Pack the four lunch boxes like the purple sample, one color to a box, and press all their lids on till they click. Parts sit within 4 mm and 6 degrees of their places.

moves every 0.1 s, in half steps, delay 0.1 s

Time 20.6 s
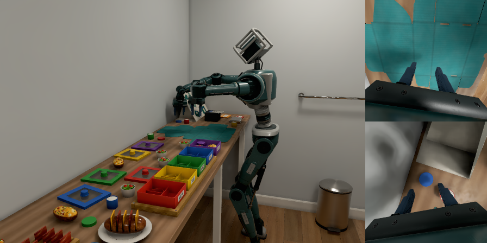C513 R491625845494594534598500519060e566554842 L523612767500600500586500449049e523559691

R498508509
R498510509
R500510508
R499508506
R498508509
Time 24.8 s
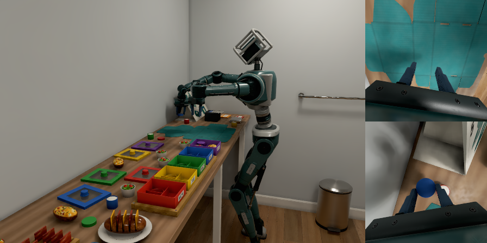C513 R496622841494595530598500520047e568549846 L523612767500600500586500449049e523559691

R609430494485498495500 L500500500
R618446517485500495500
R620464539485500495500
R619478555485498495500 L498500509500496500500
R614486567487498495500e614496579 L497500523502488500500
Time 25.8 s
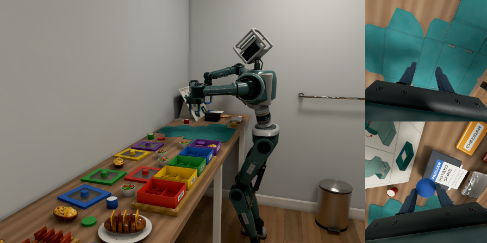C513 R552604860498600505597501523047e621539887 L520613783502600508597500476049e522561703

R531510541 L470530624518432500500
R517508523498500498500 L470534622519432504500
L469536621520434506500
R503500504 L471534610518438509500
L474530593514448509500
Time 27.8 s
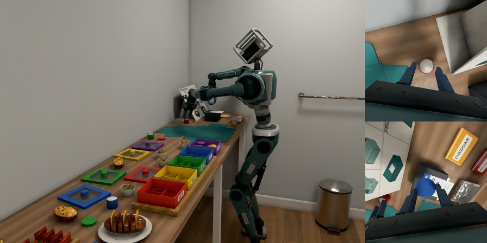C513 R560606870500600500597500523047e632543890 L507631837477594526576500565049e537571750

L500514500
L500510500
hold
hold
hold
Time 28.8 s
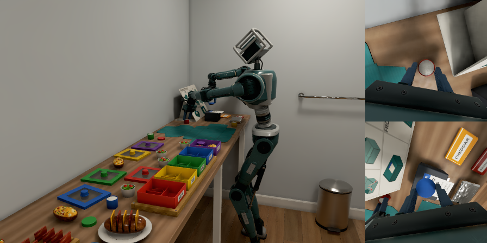C513 R560606870500600500597500523047e632543890 L507634837478594526576500565042e539573751

L500500500500500500497
hold
hold
hold
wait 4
L501484494
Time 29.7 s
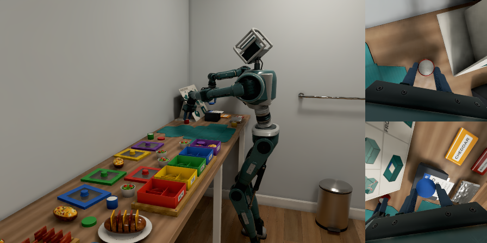C513 R560606870500600500597500523047e632543890 L507634837478594526576500565040e539573751

L503466483
L507454456500504502500
L513452424500508502500
L518454398500510500500
L523460383500512498500
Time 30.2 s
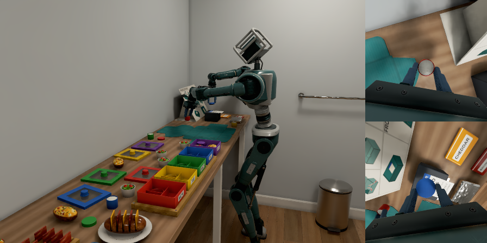C513 R560606870500600500597500523047e632543890 L509625825478594527578501562040e530569738

L524466377500512500500
L526472374500512500500
L525476372498512498500
L525478370498512498500
L525482372500512500500
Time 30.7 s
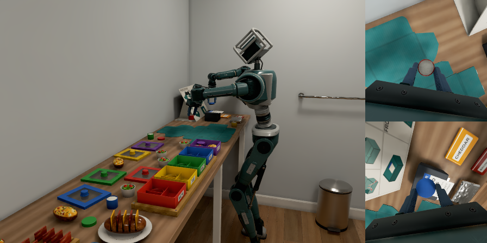C513 R560606870500600500597500523047e632543890 L515617792481594529584500554040e522565704

L525484372500512500500
L527486372498512498500
L527488372498512498500e555482370
L525490370498512500500e572482371
L525492370498512500500e589484374
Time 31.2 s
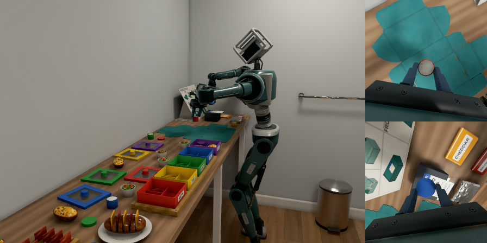C513 R560606870500600500597500523047e632543890 L522612757485594531590500544040e531562668

L527496370498514498500e606484378
L526498368500514498500e623478391
R500500500 L527500370500512498500
L527500372498512500500
L527506372498512500500
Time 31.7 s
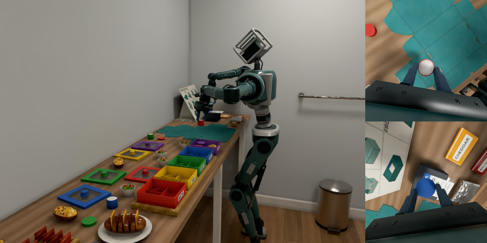C513 R560606870500600500597500523047e632543890 L529611722488594533594500534040e562557637

L526510374498512498500
L522512387500510498500
L518514407500508500500
L513512434498508500500e559496498
L508510460
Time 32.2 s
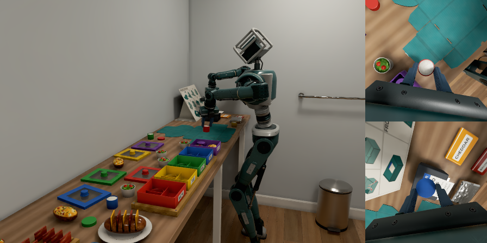C513 R560606870500600500597500523047e632543890 L535614693491594534597500525040e596551628

L502506481
hold
L500500498
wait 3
B499502500
B496506500
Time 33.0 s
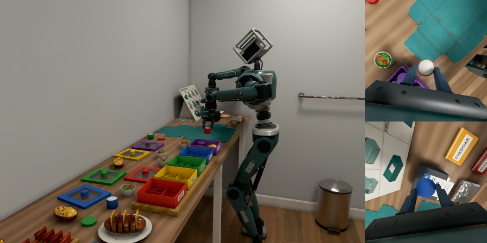C513 R560606870500600500597500523047e632543890 L536615689492594533597500524040e601551628

B492511500
B489517500
B486521501
B483525501
B480529501
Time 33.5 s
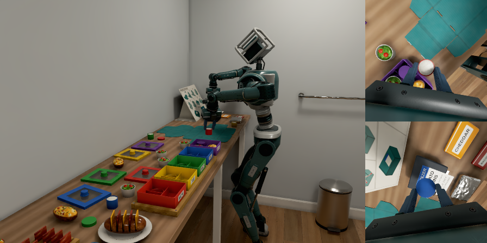C513 R562606862500600500597500523047e634543882 L538615681492594533597500524040e603551620

B478532501
B477534501
B476536501
B476537501
B476536501
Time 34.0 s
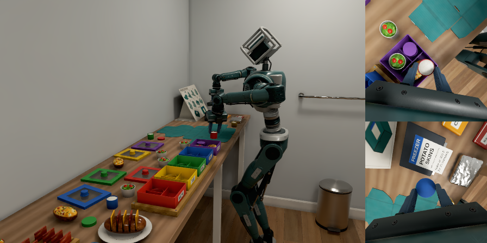C513 R567606842500600500597500523047e639543861 L543615661492594533597500524040e609551599

B476536500
B476535500
B477533501
B479531501
B481528501
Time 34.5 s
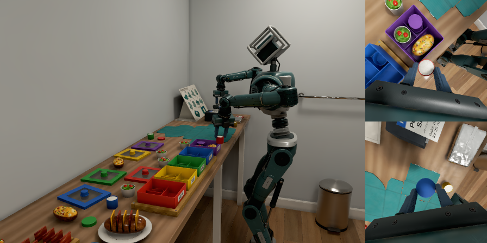C513 R572606819500600500597500524047e644543839 L549615638491594533597500524040e615551577

B484524501
B487520501
B490515500
B493510500
B496505500
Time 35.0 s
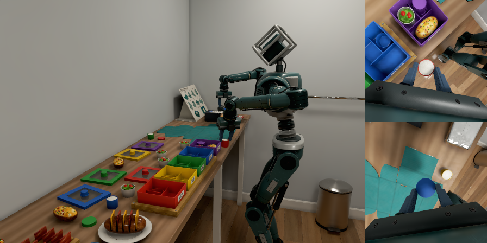C513 R576606804500600500597500524047e648543824 L553615623491594533597500525040e619551562

B499502500
B500504500
B501508500
B500512500
B500515500
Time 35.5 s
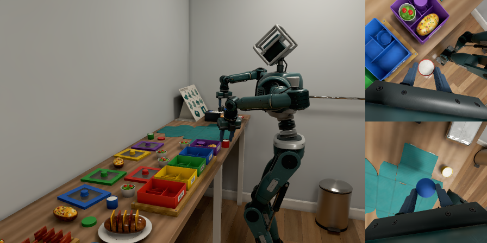C513 R576606802500600500597500524047e647543821 L553615620491594533597500525040e619551559

B500519500
B500523500
B500526500
B500528500
B500531500
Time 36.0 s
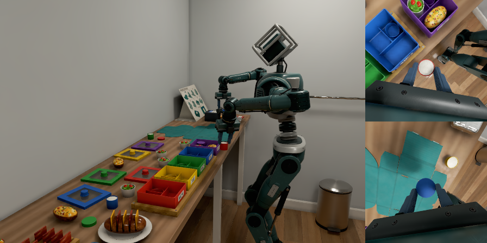C513 R572606791500600500597500524047e644543811 L550615610491594533597500525040e615551549

B500533500
B501535500
B501536500
B500538500
B500539500
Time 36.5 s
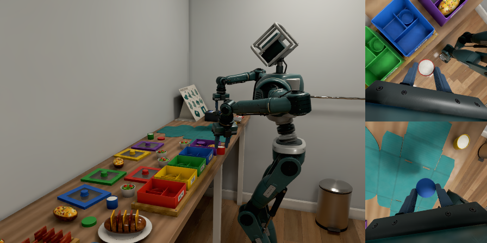C513 R567606776500600500597500524047e638543794 L544615595491594533597500525040e609551532

B500539500
B500538500
B500538500
B501537500
B501536500
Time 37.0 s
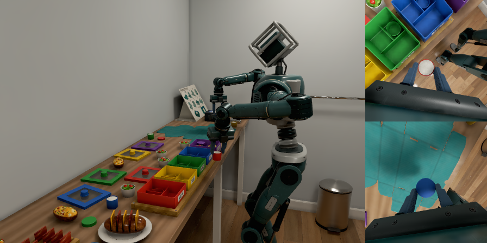C513 R559606754500600500597500524047e631543774 L537615573491594533597500525040e602551512

B500535500
B500533500
B500530500
B500527500
B500524500
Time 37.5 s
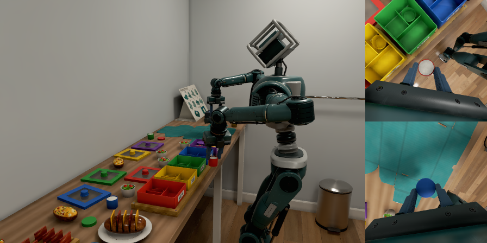C513 R553606737500600500597500524047e625543757 L530615556491594533597500525040e596551495

B500521500
B500518500
B501514500
B501511500
B500507500
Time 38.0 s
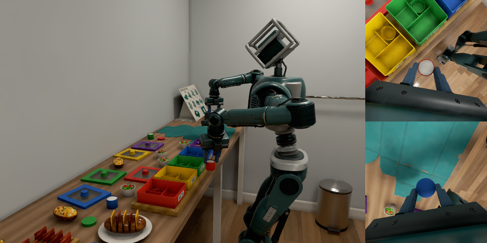C513 R549606726500600500597500524047e621543747 L527615545491594533597500525040e592551485

hold
B503503500
B510508500
B518516500
B524522500
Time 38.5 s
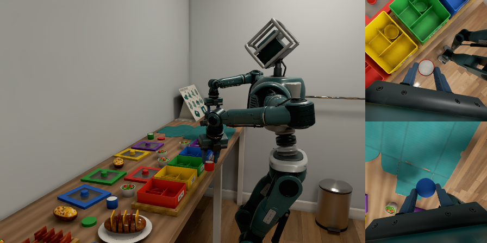C513 R547606724499600500597501524047e618544744 L524615543491594533597501525040e589551482

B530528500
B534531500
B537533500
B538534500
B537534500
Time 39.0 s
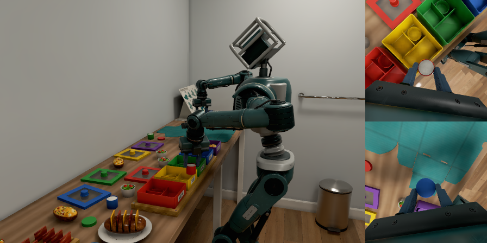C513 R526606715500600500597500524047e598543736 L503615534491594533597500525040e569551473

B535532500
B531528500
B526524500
B520518500
B513511500
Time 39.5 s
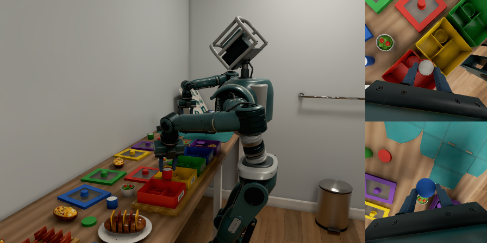C513 R505606706500600500597500524047e575543726 L482615525492594533597500525040e547551464

B505505500
hold
hold
R500500500
hold
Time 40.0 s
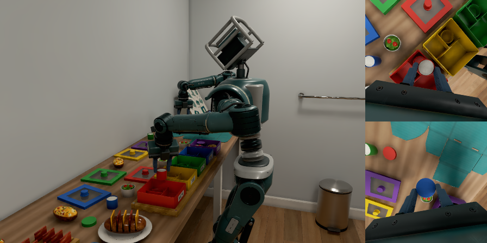C513 R500606704500600500597500524047e571543724 L477615523491594533597500525040e542551462

hold
hold
hold
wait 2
L487504498
L476508495500502500500
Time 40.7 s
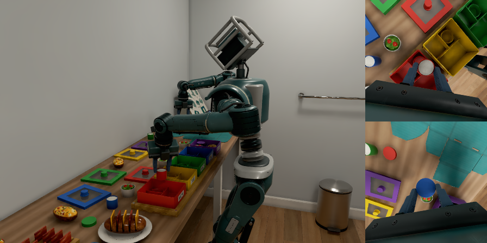C513 R499606704500600500597500524047e571543724 L477615523491594533597500525040e542551462

L476512495
L483516497
L493528497
L498540498
L500546500
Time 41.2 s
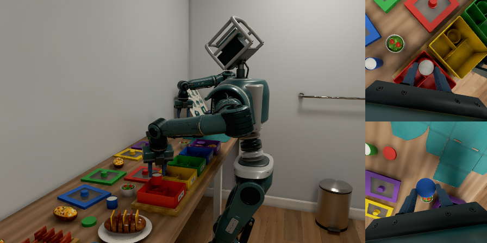C513 R499606704500600500597500524047e571543724 L472619522492594533597500524040e537551462

L500548500
L500538500
L500528500
L500516500
L500508500
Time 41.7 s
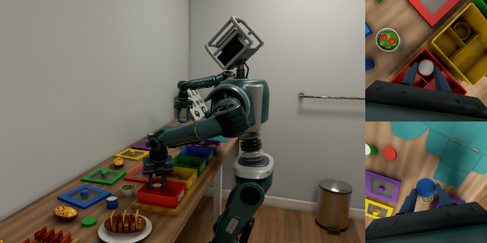C513 R499606704500600500597500524047e571543724 L472631522492594533597500524040e533551462

hold
hold
hold
L500500500500500500506
hold
hold
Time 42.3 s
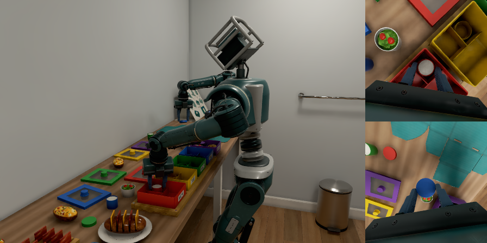C513 R499606704500600500597500524047e571543724 L472631522492594533597500524046e533551462

hold
L500494500
L500484500
L500472500
L502462500
L489458494498502498500e504508499
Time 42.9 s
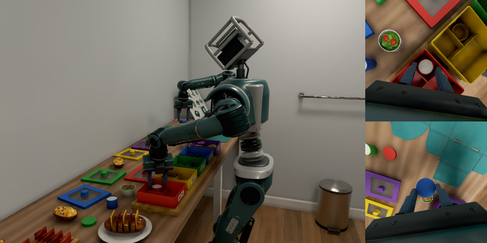C513 R499606704500600500597500524047e571543724 L472628522492594533597500524046e534551462

L466458482491502498500
L436470468483502495500
L411486453476502495500
L399504447474502493500
L397520447474502493500
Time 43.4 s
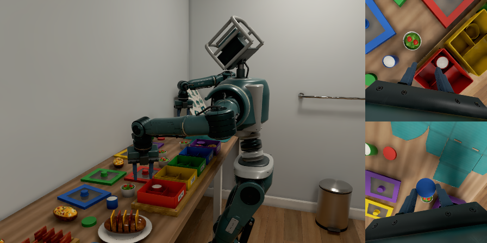C513 R499606704500600500597500524047e571543724 L460620515495597522598500522046e525553463

L409530453476502495500
L429536461479502498500
L449532472484502499500
L470524482489502498500
L486516491
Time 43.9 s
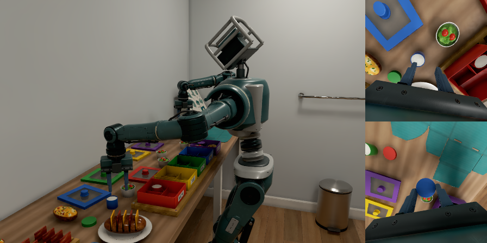C513 R499606704500600500597500524047e571543724 L437627504500600502598499520046e505558470

L495508497
hold
hold
L500500498498500500500
hold
hold
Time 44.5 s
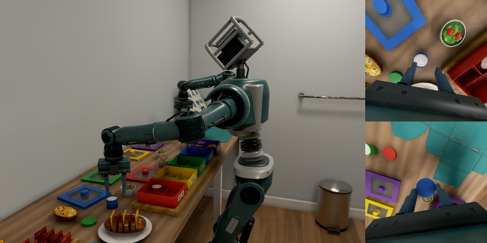C513 R499606704500600500597500524047e571543724 L436629503500600500598500519046e503559471

L488506502500500500503
L478512502
L478518502
L484520501
L492522500
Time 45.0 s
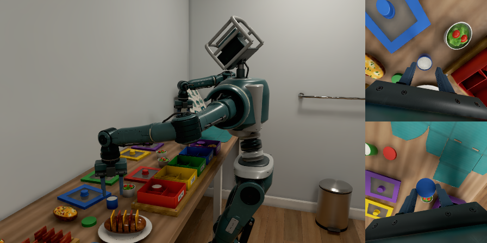C513 R499606704500600500597500524047e571543724 L433630503501600500598500519049e500560473

L498520500
L500516500
L500508500
L500504500
hold
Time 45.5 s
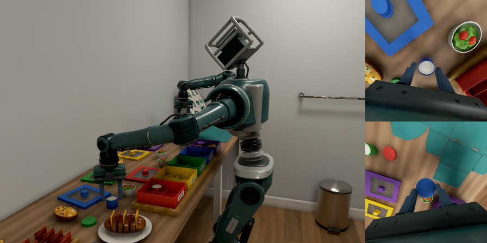C513 R499606704500600500597500524047e571543724 L432635503500600500598500520049e498561474

hold
hold
L500500500500500500497
hold
hold
L500500500500500500497
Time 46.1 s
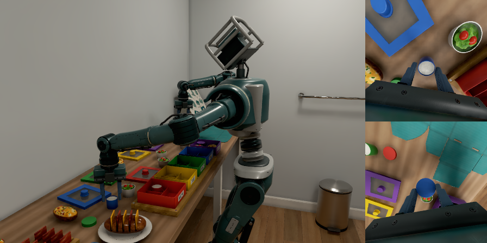C513 R499606704500600500597500524047e571543724 L432636503500600500598500519046e498561474

hold
L500500500500500500497
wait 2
L500500500500500500497
hold
L500500500500500500496
L500500500500500500509
hold
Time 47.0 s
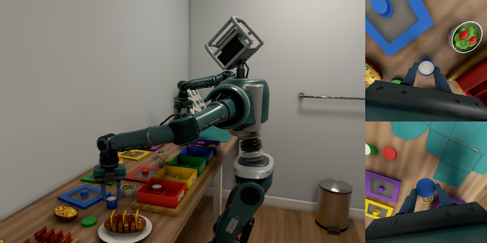C513 R499606704500600500597500524047e571543724 L432636503500600500598500520040e498561474

hold
hold
hold
L500498500
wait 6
L502482502
L506462509
L522440538
L545430569500498500500
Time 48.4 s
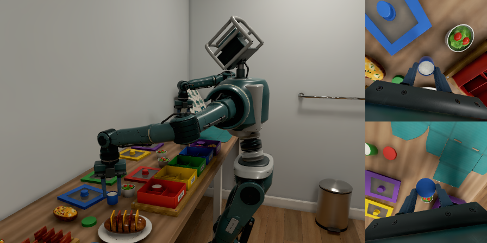C513 R499606704500600500597500524047e571543724 L433630505500600500598500520040e499560474

L557436590
L566450603
L570460612
L572468614502498500500e471496516
L573476616e459494527
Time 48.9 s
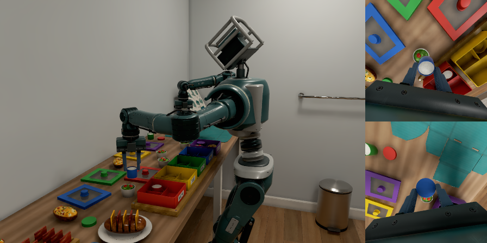C513 R499606704500600500597500524047e571543724 L449615531500600500598500520040e499558473

L572480614
L573484616500498498500
L571486616
L573490618
L573492616502498500500
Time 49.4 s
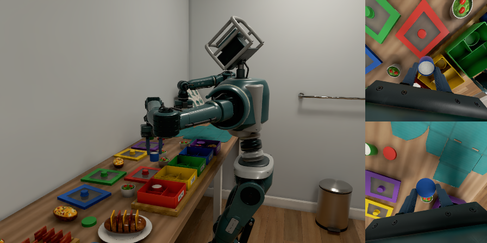C513 R499606704500600500597500524047e571544724 L469610562500600499598500522040e484558486

L573494616e427498613
L573498616502498500500
L573500618
L573504616
L573508616502498500500
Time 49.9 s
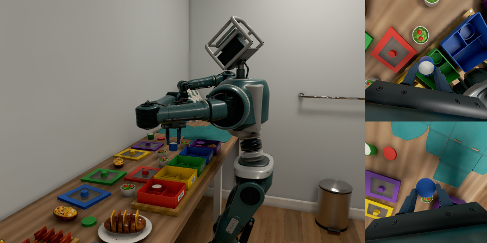C513 R499606704500600500597500524047e571544724 L489610593499600500597501523040e465559518

L570512614
L564516603502498498500
L552518585
L534514558
L521508532
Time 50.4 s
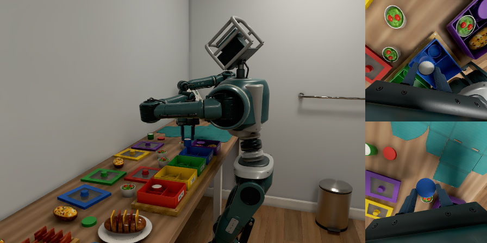C513 R499606704500600500597500524047e571544724 L506613620500600500597500524040e464562555

L509504514
hold
hold
L500500500
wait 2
L506506507
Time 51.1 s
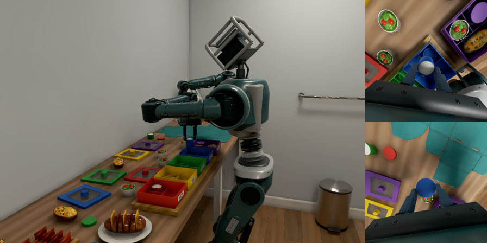C513 R499606704500600500597500524047e571544724 L507614623500600500597500524040e465563560

L513512514500502500500
L513516516
L508520511500502500500
L503532505
L500544502
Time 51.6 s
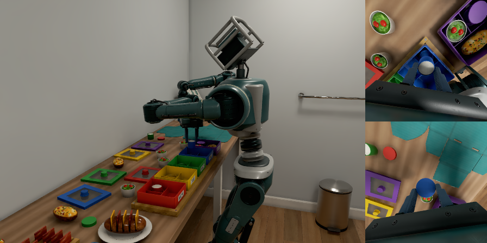C513 R499606704500600500597500524047e571544724 L510618625500600500597500523040e467564563

L500548500
L500546500
L500538500
L500528500
L500518500
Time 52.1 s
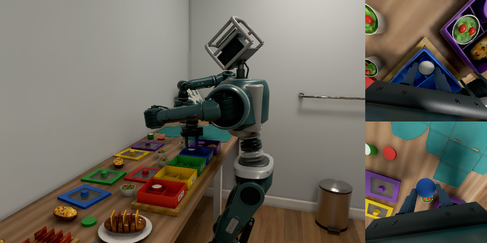C513 R499606704500600500597500524047e571544724 L510629626500600500597500523040e468571563

L498508500
L500502500
L500500500
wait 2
L500500500500500500510
L500500500500500500506
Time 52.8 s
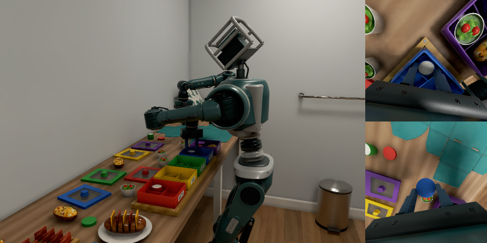C513 R499606704500600500597500524047e571544724 L510632626500600500597500523040e468572563

hold
hold
L500494500
L500484500
L500474500
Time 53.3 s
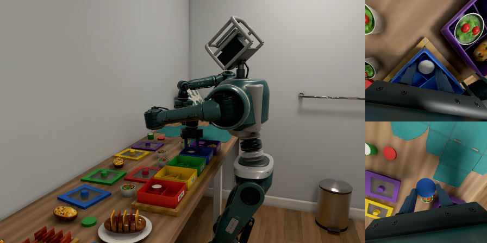C513 R499606704500600500597500524047e571544724 L510632626500600500597500523046e468572563

L500464500
L486456493500492500500
L462450483500478500500
R502500489 L431450471500464500500
R505500473504500501500 L407456462500452500500
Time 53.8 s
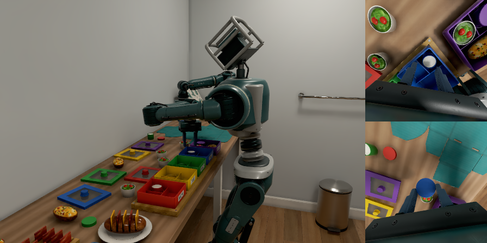C513 R499606704500600500597500524047e571544724 L506621624500600500595500530046e466566560

R506502442509498502500 L389462455500446500500
R511506406513498502500 L382470452500444500500
R517512382515498501500 L382476452500444500500
R519516374515496503500e418470476 L384484452500444500500
R520520369515496505500e394464460 L391490457500448500500
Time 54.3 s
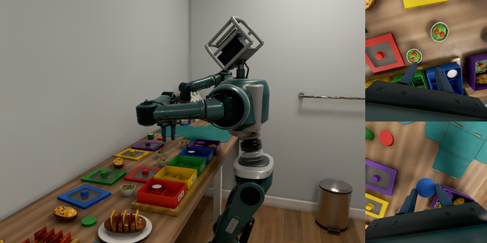C513 R502608685498600509597500525047e563541722 L477612613500600501570500571046e463561538

R519524372515498505500e374472440 L408500461498456500500
R519528372517498505500e357480417 L431506471498468500500
R519530372517498505500e352488393 L456506482500480500500
R518528380513498503500e370500382 L478504490500488502500
R516524397511498504500 L491502498
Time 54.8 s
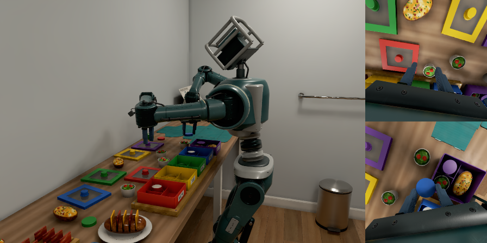C513 R506614650493596525596500528047e528534703 L455611604501600500540500592046e463560529

R511520422509498504500
R506514450507498503500
R503506473
R502502489
hold
